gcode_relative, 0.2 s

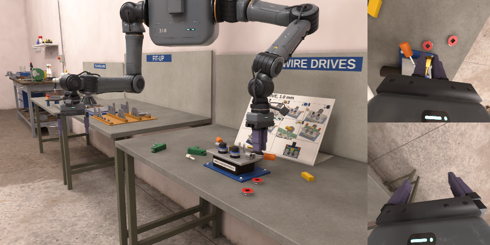R 407 -366 137, 4 1 -100, 65 -76 2, 94. L 415 404 133, 8 2 -100, 81 -58 6, 19. Base. Camera 1463 452 442, -93 -29 -21, -29 96 -1

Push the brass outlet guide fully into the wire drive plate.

T2 G91 G1 X1.9 Y12.8 Z-19.7 A-0.8 B3.2 C-1.8 S0.4
